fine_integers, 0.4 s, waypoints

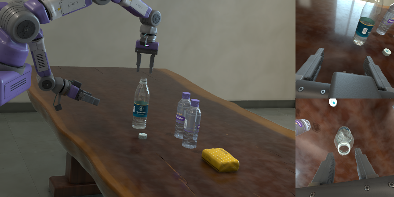R 433 -587 262, 0 1 -100, -7 100 1, 44. L 388 -378 116, 50 -78 -37, -84 -54 0, 87. Camera -1566 -759 641, 97 7 -24, 10 -99 10
43342,-58665,26232,-1044,31364,120,4369,38838,-37792,11577,19663,-10655,13253,8700

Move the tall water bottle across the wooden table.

43358,-58758,25056,-1042,31383,60,4370,38823,-37804,11628,19671,-10638,13230,8700
